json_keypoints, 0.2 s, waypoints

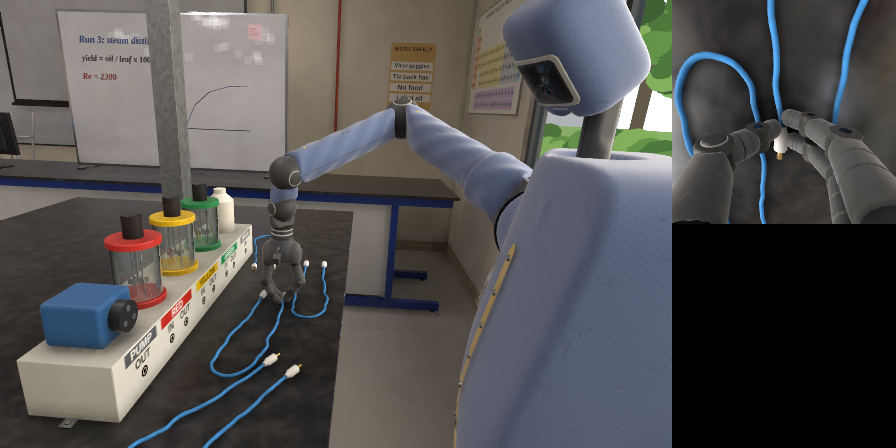R 681 -317 923, 1 -1 -100, 97 22 1, 2, tips 0 -15 176, 15 6 178, -15 14 178. Base. Camera 193 603 1446, 32 -90 -28, -94 -35 4
{"arm": {"points": [680.2, -315.8, 1042.6, 670.3, -319.1, 922.6, 691.9, -314.1, 922.7], "thumb": [0.0, -14.6, 176.1], "index": [15.2, 6.3, 178.0], "middle": [-15.2, 13.8, 177.8]}, "base": [0.0, 0.0, 0.000]}

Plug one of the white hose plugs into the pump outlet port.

{"arm": {"points": [680.4, -315.7, 1044.1, 671.6, -318.7, 924.0, 691.1, -314.2, 924.1], "thumb": [0.0, 16.8, 158.2], "index": [15.2, -18.9, 163.9], "middle": [-15.2, -11.7, 165.5]}}
